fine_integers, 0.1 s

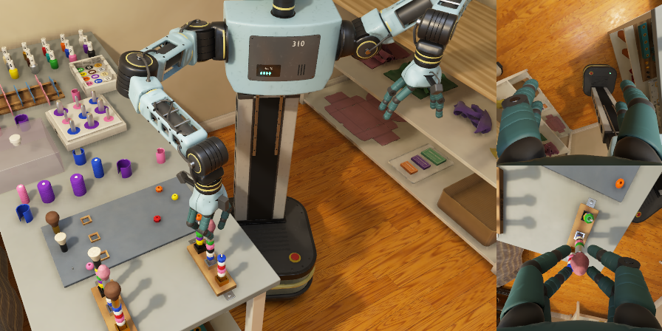R 561 -228 168, 0 1 -100, -73 68 0, 22, tips 19 -19 131, 19 19 131, -19 19 131, -19 -19 131. L 386 277 361, 0 0 -100, 0 -100 0, 112, tips 19 66 131, 19 -66 131, -19 -66 131, -19 66 131. Base. Camera 1333 -246 1076, -73 10 -68, 10 99 4
56135,-22817,16823,-12490,28790,84,2184,1892,-1878,13075,1857,1927,13108,-1857,1904,13122,-1857,-1897,13096,38557,27694,36112,31408,18,-20,11170,1856,6610,13104,1857,-6613,13101,-1857,-6612,13102,-1857,6612,13102,0,0,0

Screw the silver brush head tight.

56057,-22778,16881,-20252,23958,68,1956,1894,-1680,13073,1857,1682,13106,-1857,1657,13119,-1857,-1652,13094,38559,27716,36104,31410,20,-6,11170,1856,6610,13104,1857,-6613,13101,-1857,-6612,13102,-1857,6612,13102,0,-9,4
